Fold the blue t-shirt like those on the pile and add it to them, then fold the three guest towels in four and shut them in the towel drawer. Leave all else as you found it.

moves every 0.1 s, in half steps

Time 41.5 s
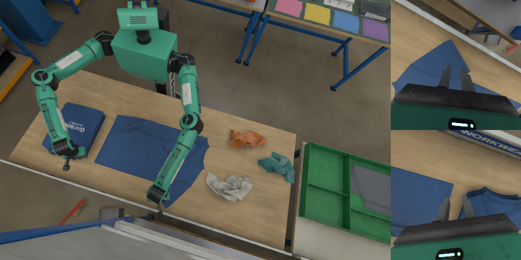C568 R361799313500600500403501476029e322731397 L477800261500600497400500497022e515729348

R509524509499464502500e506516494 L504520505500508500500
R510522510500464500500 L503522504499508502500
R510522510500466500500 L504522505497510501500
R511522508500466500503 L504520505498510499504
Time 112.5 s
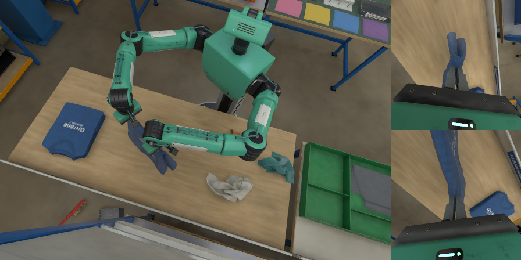C568 R443724343500600500430500429004e437692433 L477726310500600500431500428004e571680307

hold
hold
L502496501
hold
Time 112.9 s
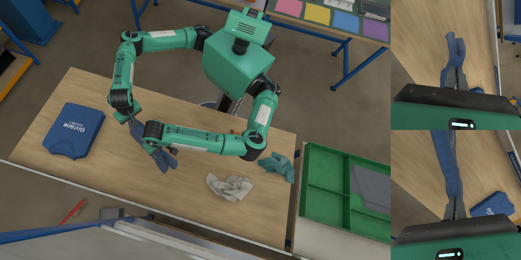C568 R443724343500600500430500429004e437692433 L477726310500600500431500428004e571680307

hold
hold
hold
hold
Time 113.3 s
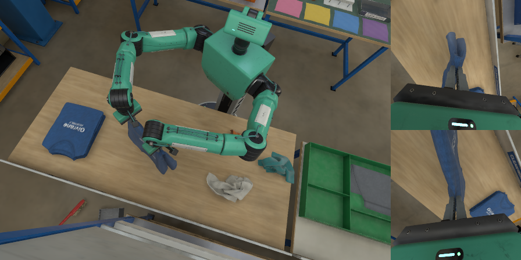C568 R443724343500600500430500429004e437692433 L477726310500600500431500428004e571680307

hold
hold
hold
hold
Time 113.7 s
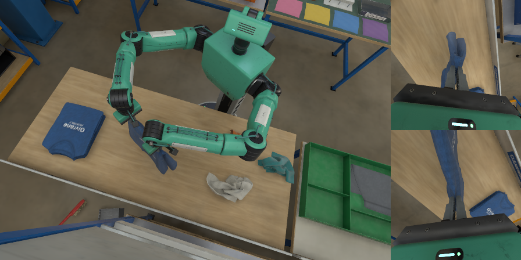C568 R443724343500600500430500429004e437692433 L477726310500600500430500428004e571680307

hold
hold
hold
hold
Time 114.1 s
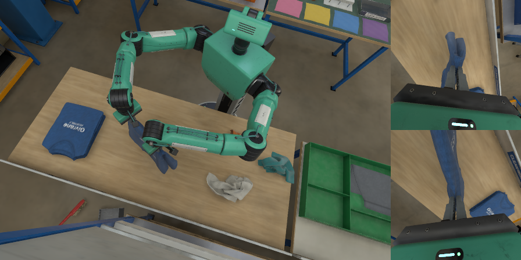C568 R443724343500600500430500429004e437692433 L477726310500600500430500428004e571680307

hold
hold
hold
hold
B501498501
